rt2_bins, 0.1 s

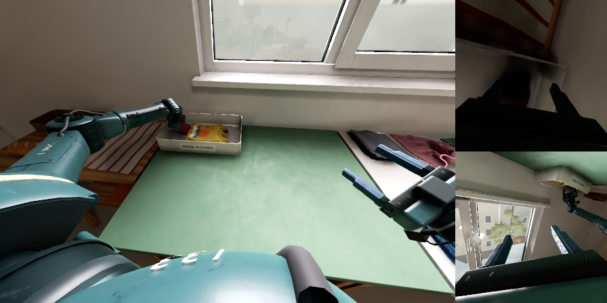R 431 -161 236, 68 73 0, -67 62 -42, 81. L 653 530 48, 56 39 -73, 73 20 66, 81. Base. Head 22 42. Camera 107 31 474, 69 28 -67, 38 -93 0

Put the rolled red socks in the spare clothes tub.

0 128 128 128 128 128 128 68 128 128 129 127 127 128 57 128 128 128 128 128
